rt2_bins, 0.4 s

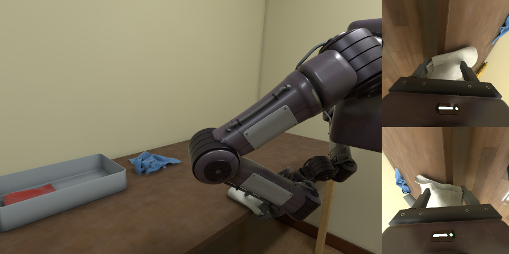R 336 -45 802, 69 21 -69, -71 -1 -70, 77. L 337 54 803, 69 -20 -69, 71 1 71, 77. Base. Camera -65 744 1271, 71 -66 -25, -68 -73 2

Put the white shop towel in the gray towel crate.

0 123 128 131 128 128 128 93 123 128 131 128 128 127 87 128 128 128
